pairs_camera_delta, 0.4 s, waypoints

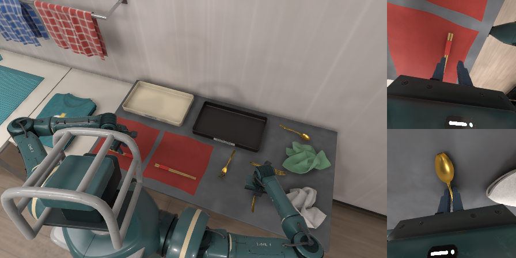R 274 283 1132, 3 56 83, 97 19 -17, 7. L -327 89 1178, 3 55 83, -34 79 -51, 28. Base. Camera 1122, -3 -56 -83

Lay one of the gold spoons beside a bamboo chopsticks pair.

R: position x=+0 y=+0 z=+0 grip=-3 | base forward=+0 left=+0 turn_left=+0.0
